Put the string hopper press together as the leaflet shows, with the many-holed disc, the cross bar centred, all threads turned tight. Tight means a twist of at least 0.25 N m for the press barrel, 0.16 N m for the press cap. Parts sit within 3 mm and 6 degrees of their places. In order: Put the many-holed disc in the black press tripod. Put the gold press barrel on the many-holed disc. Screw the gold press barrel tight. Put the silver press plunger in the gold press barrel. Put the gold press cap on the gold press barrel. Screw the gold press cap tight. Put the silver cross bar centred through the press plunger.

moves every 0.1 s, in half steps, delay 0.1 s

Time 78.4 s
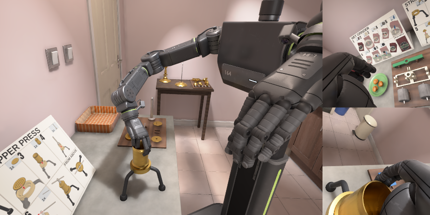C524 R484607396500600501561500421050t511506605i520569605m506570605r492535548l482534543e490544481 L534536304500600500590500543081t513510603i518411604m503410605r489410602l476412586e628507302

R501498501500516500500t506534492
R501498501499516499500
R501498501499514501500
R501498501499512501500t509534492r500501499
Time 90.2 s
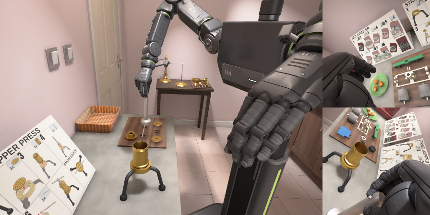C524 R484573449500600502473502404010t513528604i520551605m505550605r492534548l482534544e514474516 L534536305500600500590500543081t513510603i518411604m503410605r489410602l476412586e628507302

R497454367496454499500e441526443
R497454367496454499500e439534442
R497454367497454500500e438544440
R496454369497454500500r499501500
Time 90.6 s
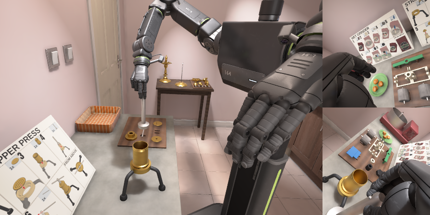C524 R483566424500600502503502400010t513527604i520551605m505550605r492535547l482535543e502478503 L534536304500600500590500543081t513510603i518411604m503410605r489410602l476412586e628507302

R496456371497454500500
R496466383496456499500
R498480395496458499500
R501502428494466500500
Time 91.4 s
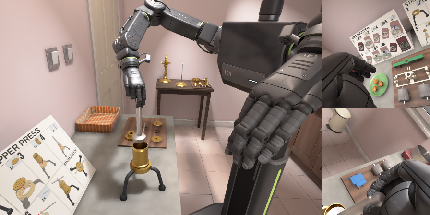C524 R482563399500600501540501408010t513527604i520551605m505550605r491536547l482535543e490489484 L534536304500600500590500543081t513510603i518411604m503410605r489410602l476412586e629508302

hold
hold
hold
hold
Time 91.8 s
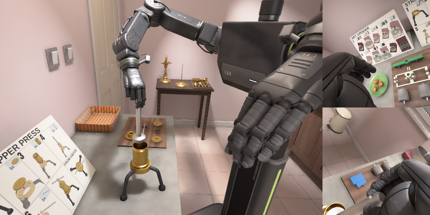C524 R482564399500600501540501409010t513527604i520551605m505550605r491536547l482535543e489490484 L534536304500600500590500543081t513510603i518411604m503410605r489410602l476412586e629507302

hold
R502496504
hold
R502496504
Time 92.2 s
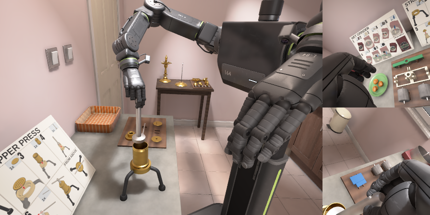C524 R482564399500600501540501409010t513527604i520551605m505550605r491536547l482535543e489490484 L534536304500600500590500543081t513510603i518411604m503410605r489410602l476412586e629507302

hold
hold
R507504495496496499500
R511512488493494499500
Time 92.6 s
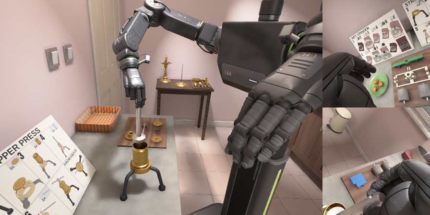C524 R482564399500600500541500409010t513527604i520551605m505550605r491536547l482535543e489490484 L534536304500600500590500543081t513510603i518411604m503410605r489410602l476412586e629507302

R512520487493494499500
R510526493
R506532497e494512483
R504538501t501516495e495506476
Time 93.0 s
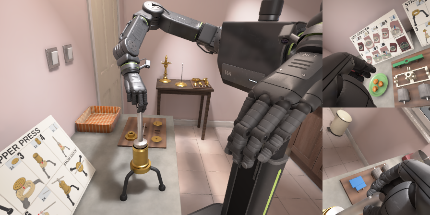C524 R483569396501600497543497410010t513527604i520551605m505550605r491536547l482535543e488494482 L534536304500600500590500543081t513510603i518411604m503410605r489410602l476412586e629507302

R503548503e497496468
R502540504e497498473
R502524504
hold
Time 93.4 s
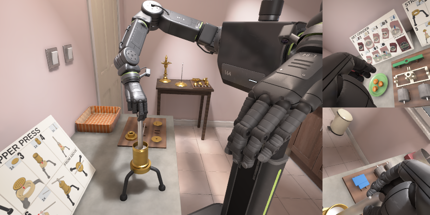C524 R483576396501600497543497410010t513527604i520551605m505550605r491536547l482535543e488493478 L534536304500600500590500543081t513510603i518411604m503410605r489410602l476412586e629507302

hold
hold
hold
hold
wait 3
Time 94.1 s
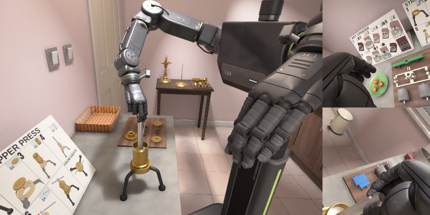C524 R483576396501600497543497410010t513527604i520551605m505550605r491536547l482535543e488493478 L534536304500600500590500543081t513510603i518411604m503410605r489410602l476412586e629507302

R503498503
L503500503
R503500503
R502500504 L503502503
R500502503e501506499 L502504504e496502499
R500502503e500508497 L502506504e496504499
R501504501e500510497 L502506504e496506499
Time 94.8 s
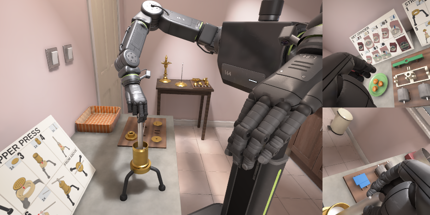C524 R483577397501600497543497410010t513527604i520551605m505550605r491536547l482535543e488494478 L534537304500600500590500543081t513510603i518411604m503410605r489410602l476412586e629508302

R503504503e499510499 L503506503e497506500
R503506503e499512499 L503506503e497506500
R503506503e499512499 L503508503e496506502
R503506503e500512497 L502508504e496508499
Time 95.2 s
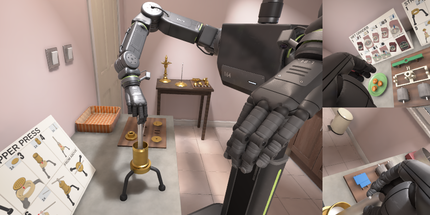C524 R483578396501600497543497410010t513527604i520551605m505550605r491536547l482535543e487496478 L534538304500600500590500543081t513510603i518411604m503410605r489410602l476412586e629510302

R502508504e500512497 L502508504
R502508504e500514497 L500510503
R501508501e500512497 L503510503
R501508501e499516499 L503510503
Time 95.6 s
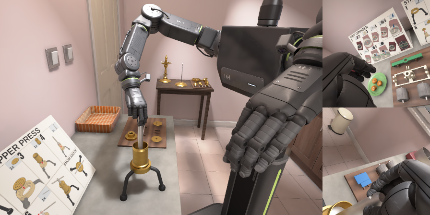C524 R483580397501600497543497410010t513527604i520551605m505550605r491536547l482535543e488497478 L534540304500600500590500543081t513510603i518411604m503410605r489410602l476412586e628511302

R501510501e499516499 L503510503
R502510504e499516499 L503512503
R502510504e500514500 L502512504e497510500
R502510504e499516499 L502512504e496510502
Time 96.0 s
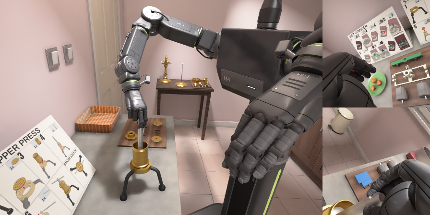C524 R483582396501600497543497410010t513527604i520551605m505550605r491536547l482535543e487499478 L534542304500600500590500543081t513510603i518411604m503410605r489410602l476412586e629514302

R503510503e500516497 L502512504e499510499
R503510503e500516497 L501512501e497510497
R503510503e500516497 L501512501e497510497
R501510501e500516497 L501510501e497510497
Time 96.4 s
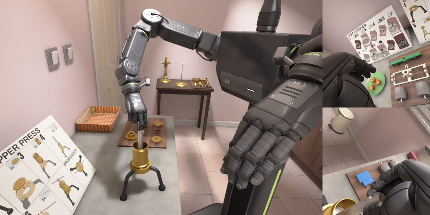C524 R483584397501600497543497410010t513527604i520551605m505550605r491536547l482535543e488501478 L534545304500600500590500543081t513510603i518411604m503410605r489410602l476412586e629516302

R501510501 L503510503e497508500
R501508501 L502510504e497506500
R502508504 L502510504e496510499
R502508504 L502510504
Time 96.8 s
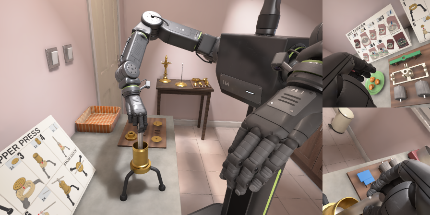C524 R483587396501600497543497410010t513527604i520551605m505550605r491536547l482535543e488504478 L534547304500600500590500543081t513510603i518411604m503410605r489410602l476412586e628518302

R502506504e500510500 L503510503e497508500
R503506503e500512497 L503508503e499504499
R503506503 L503506503e497506500
R501504501 L503504503e496508499
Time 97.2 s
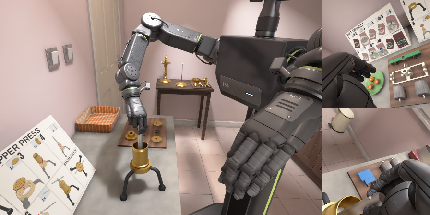C524 R483588397501600497543497410010t513527604i520551605m505550605r491536547l482535543e488505478 L534549304500600500590500543081t513510603i518411604m503410605r489410602l476412586e629520302

R501504501 L503506503
hold
R503502503 L502504504
R502500504e500506500 Le497500500
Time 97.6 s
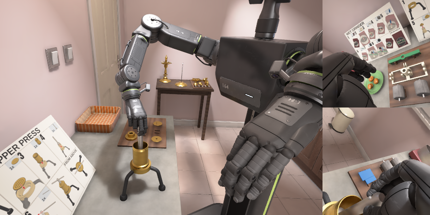C524 R483589396501600497543497410010t513527604i520551605m505550605r491536547l482535543e487507478 L534550304500600500590500543081t513510603i518411604m503410605r489410602l476412586e629521302

R502500504 L502502504
hold
hold
hold
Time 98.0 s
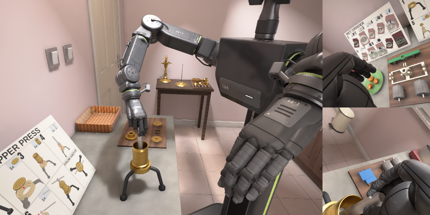C524 R483590397501600497543497410010t513527604i520550605m505550605r491536547l482535543e488507478 L534550304500600500590500543081t513510603i518411604m503410605r489410602l476412586e629521302

R501500501t500512496i499493498m500495497
Rt500503499i500498499m500498499
Rt500499500i500501500m500501500
R502500504t500498500i500501500m500501500
Rt500498500i500502500m500502500
Rt500498500i500502500m500502500
Rt500494500i499506500m500507500r500500501l500500501
Rt500492500i499509500m500511500l500499503
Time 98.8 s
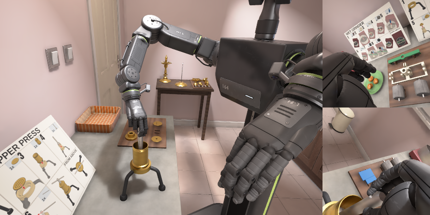C524 R483590396501600497543497410017t512524604i520554605m505553605r491536547l482535543e488507478 L534550304500600500590500543081t513510603i518411604m503410605r489410602l476412586e628521302

Ri500507500m500509500r500498505l500498505
Rm500504500r500499503l500499503
hold
Rr501499503l501500501
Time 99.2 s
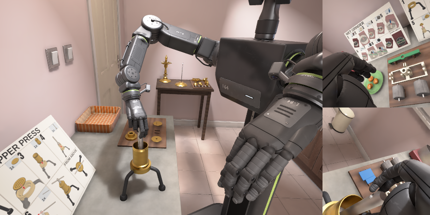C524 R483590397501600497543497410032t512517604i520561605m505563605r491534551l481533547e488507478 L534550304500600500590500543081t513510603i518411604m503410605r489410602l476412586e628521302

hold
Rr500499503
Rl500500501
Rr500500501l500500501
Rr500501501l500500501
Rl500500501
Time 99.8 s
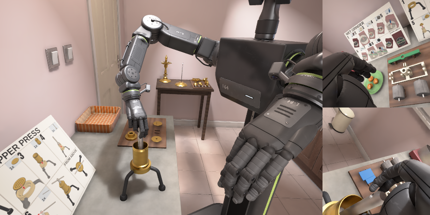C524 R483590397501600497543497410032t512517604i520562605m505562605r492534555l482533549e488507478 L534550304500600500590500543081t513510603i518411604m503410605r489410602l476412586e628521302

Rl500500501
R501494501 L501492501
R501480501e500482497 L501480501e497480500
R501460501e500464497 L501460501e497462500
R502444504e500450500 L503444503e497446500
R502436504e501444501 L502436504e497440500
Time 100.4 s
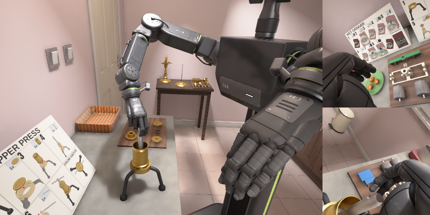C524 R483586396501600497543497410032t512517604i520562605m505562605r492534555l482533549e488502478 L534546304500600500590500543081t513510603i518411604m503410605r489410602l476412586e628517302

R502440504e500448500 L502440504e497444500
R500446503e499450499 L502446504e497446500
R501456501e496454496 L501454501e499448499
R501468501e497466494 L501468501e500458500
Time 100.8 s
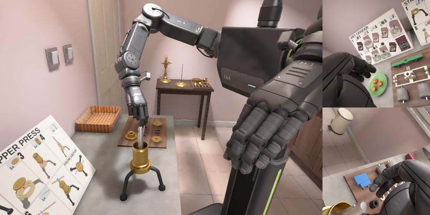C524 R483577397501600497543497410032t512517604i520562605m505562605r492534555l482533549e488495478 L534537304500600500590500543081t513510603i518411604m503410605r489410602l476412586e628510302

hold
hold
hold
hold
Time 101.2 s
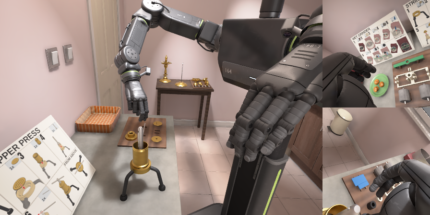C524 R483574396501600497543497410032t512517604i520562605m505562605r492534555l482533549e488491478 L534534304500600500590500543081t513510603i518411604m503410605r489410602l476412586e629505302

R499498504
R488496513500500503500
R461490537502506510500
R424478574505512515500 L502498504
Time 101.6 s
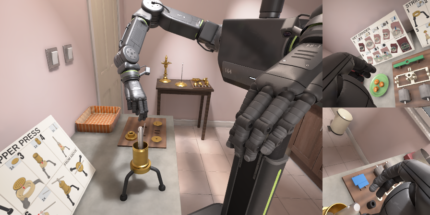C524 R481573398499600498543498410033t512517604i520562605m505562605r492534555l482533549e488490479 L534534304500600500590500543081t513510603i518411604m503410605r489410602l476412586e628505302

R383466621508520524500
R356454672511528526500e537470607
R345448722514536529500e554472631
R354448765515544528500e570488648
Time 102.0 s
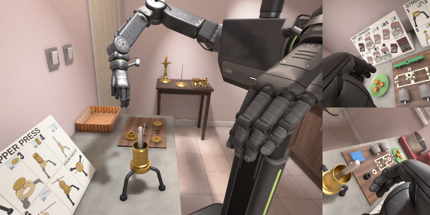C524 R459566423485599504529508405033t512517604i520562605m505562605r492534555l482533549e494486497 L534534304500600500590500543081t513510603i518411604m503410605r489410602l476412586e629505302

R383462797515548522500e588510659
R423488812513548512500e599542659
R469530803509546502500e605576648
R513580767504540493500
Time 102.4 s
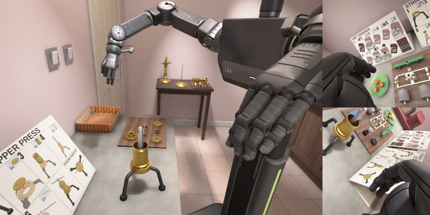C524 R443562467478597513504515401033t512517604i520562605m505562605r492534555l482533549e505488518 L534534305500600500590500543081t513510603i518411604m503410605r489410602l476412586e629505302

R548626705498530482500
R571662630493516475500e566664558
R579678553489502471500e543670524
R573674488486488474500e520660493
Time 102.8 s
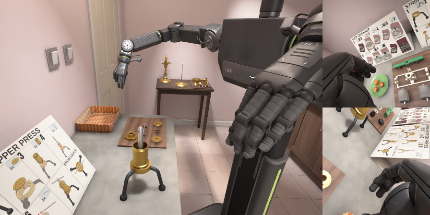C524 R450583500489599513490512401033t512517604i520562605m505562605r492534555l482533549e521510536 L534533305500600500590500543081t513510603i518411604m503410605r489410602l476412586e628505302

R560650444486476479500e497636470
R542618422487470488500e484610458
R528588417488468495500e478582456
R519562426491472498500e477560460
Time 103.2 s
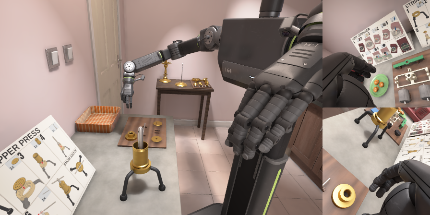C524 R459607492500600504503504400033t512517604i520562605m505562605r492534555l482533549e522535534 L534534305500600500590500543081t513510603i518411604m503410605r489410602l476412586e628504302

R513540444493478499500e480540468
R507522466
R504510484497494500500
R503502494
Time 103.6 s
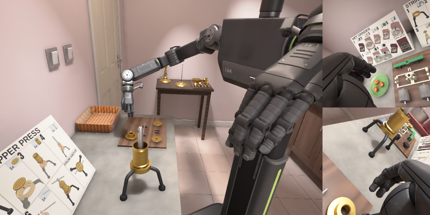C524 R461614482501600500515500401033t512517604i520562605m505562605r492534555l482533549e519543528 L534534305500600500590500543081t513510603i518411604m503410605r489410602l476412586e628505302

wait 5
R503498500
hold
hold
R501516501500490500500t500498500i500502500m500502500
R500534500500478500500t500493500i500507500m500507500
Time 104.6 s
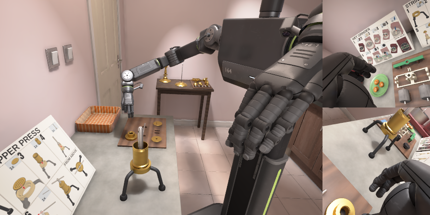C524 R461614482500600500516500401033t512517604i520562605m505562605r492534555l482533549e519543528 L534534305500600500590500543081t513510603i518411604m503410605r489410602l476412586e628505302

R499548499500470500500t500491500i500510500m500509500
R499554499501464501500e472538450
R499558499501464501500e467528448
R500556497501464501500e464522445
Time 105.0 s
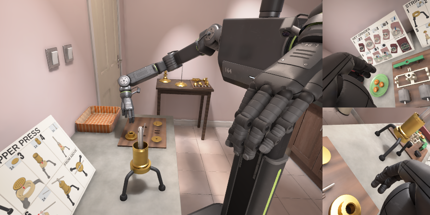C524 R461624482500600500535500406050t512508604i520572605m505571605r492534555l482533549e515550519 L534534305500600500590500543081t513510603i518411604m503410605r489410602l476412586e628505302

R499548499501468501500e465518449
R499538499501474501500e473514456
R500522500501484501500
hold
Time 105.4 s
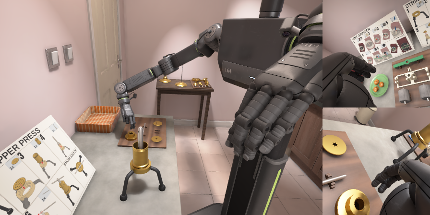C524 R460631481500600500550500413051t512508604i520572605m505571605r492534555l482533549e510553512 L534534305500600500590500543081t513510603i518411604m503410605r489410602l476412586e628505302

hold
hold
R507514493499500501500
R511528485e494508483
R511542483e490514472
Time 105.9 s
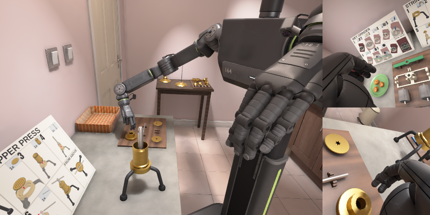C524 R460633481499600500550500414051t512508604i520572605m505571605r492534555l482533549e510554511 L534534305500600500590500543081t513510603i518411604m503410605r489410602l476412586e628505302

R507546490500498500500e488518462
R504542496
R503534500
R503520500500500500500
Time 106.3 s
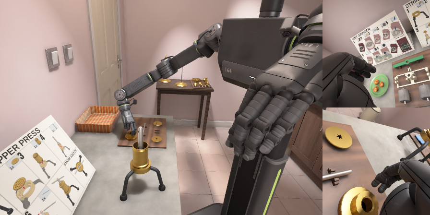C524 R461639479500600500551500414051t512508604i520572605m505571605r492534555l482533549e508556506 L534534305500600500590500543081t513510603i518411604m503410605r489410602l476412586e628505302

R503510500
hold
Rt500504500i500497500m500497500
Rt500506500i500495500m500495500
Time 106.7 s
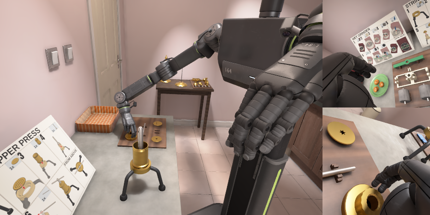C524 R461642479500600500551500414051t512508604i520572605m505571605r492534555l482533549e508558504 L534534305500600500590500543081t513510603i518411604m503410605r489410602l476412586e628505302

Rm500495500
Rt500505500i500495500m500495500
Rt500504500i500495500m500495500
Rt500504500i500495500m500495500
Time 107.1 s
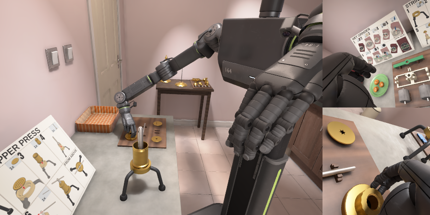C524 R461642479500600500551500414040t512513604i520567605m505566605r492534555l482533549e508558504 L534534305500600500590500543081t513510603i518411604m503410605r489410602l476412586e628505302

Rt500504500i500495500m500495500
Rt500499500i500495500m501500500
Rt501507499i499497499m500497499
Rt501515497i499494499m500493498r500500498l501500498
Rt502519496i499492498m499491497
Rt501514497i499493499m500493498r500500497
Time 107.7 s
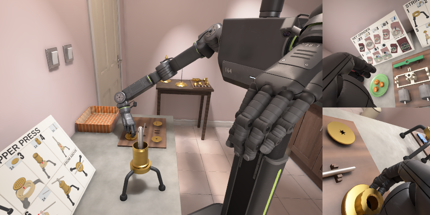C524 R461642479500600500551500414033t512516604i520562605m505562605r492534554l482533549e508558504 L534534305500600500590500543081t513510603i518411604m503410605r489410602l476412586e628505302

Rt501515497i499492499m500491498l501500498
Rt501516497r500500498
Rr500500498l500500498
Ri499492498m500491497r500500498l500500498
Rt502517496r500500498
R501484501t502518496i499491498r500500498l500501498
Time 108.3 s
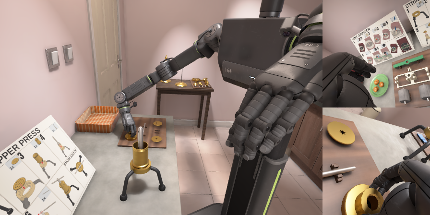C524 R461642479500600500551500414032t512516605i520561605m505562605r492534551l482533545e508558504 L534534305500600500590500543081t513510603i518411604m503410605r489410602l476412586e628505302

R501456501500496500500m499491497r500500498
R505422488500492500500t501520495m499490497r500501498e502454557
R511398467500488500500t501522494i498490498m500489497l500501499e500440562
R522390441500486500500e498442552
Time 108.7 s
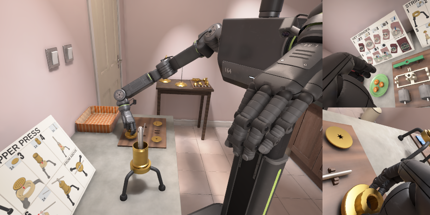C524 R461635478500600500553500415032t513516605i520561605m505561605r492534548l482534544e508552511 L534534305500600500590500543081t513510603i518411604m503410605r489410602l476412586e628505302

R528396417499486499500r499501499e496454531
R530402402499486499500e489462515
R531408395499486499500e480466501
R529408394499486499500e476470491
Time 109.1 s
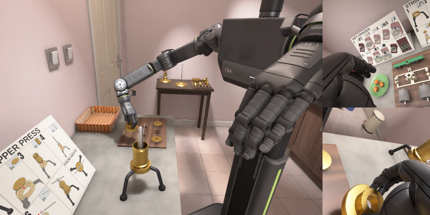C524 R465618465499600500560501420032t513517604i520562605m505562606r491535547l482535543e507544516 L534534305500600500590500543081t513510603i518411604m503410605r489410602l476412586e628505302

R531410395499488499500e470468483
R532410394499488499500e465468473
R532410394499486499500e459464465
R531408393499486499500e456460457
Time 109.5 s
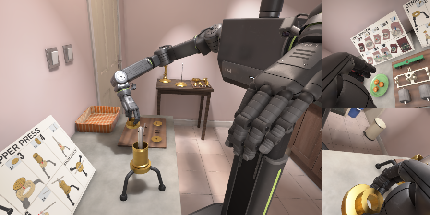C524 R469605449500600500565501424032t513517604i520562605m505562606r491535547l482535543e503540514 L534534305500600500590500543081t513510603i518411604m503410605r489410602l476412586e628505302

R531408395500486500500e452458448
R531408395500486500500e452452443
R531410395500486500500e453452435
R531410395497486500500e453446427
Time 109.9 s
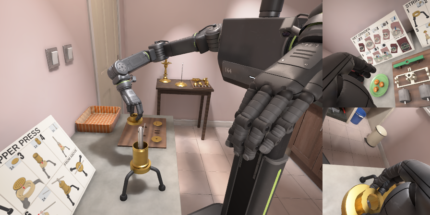C524 R475589429499600501572501430032t513517604i520562605m505562606r491535547l482535543e494531504 L534534304500600500590500543081t513510603i518411604m503410605r489410602l476412586e628505302

R531410395497486500500e456440421
R531410395499486499500e461442415
R531412395500486500500e465436405
R530438402500486500500e473452408
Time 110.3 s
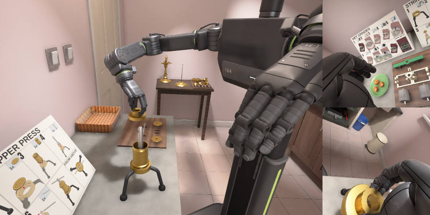C524 R479576413500600500577500436032t513517604i520562605m505562606r491535547l482535543e488524494 L534534304500600500590500543081t513510603i518411604m503410605r489410602l476412586e629505302

R526480415500484500500e482476413
R519518438500486500500
R511538464497488500500
R507536487
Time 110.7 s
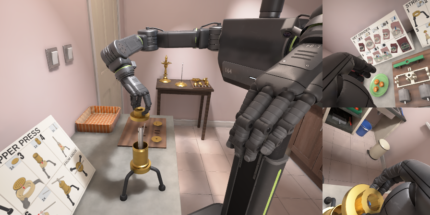C524 R483571397500600501583501443032t513517604i520562605m505562606r491535547l482535543e484519477 L534534304500600500590500543081t513510603i518411604m503410605r489410602l476412586e629505302

hold
hold
hold
hold
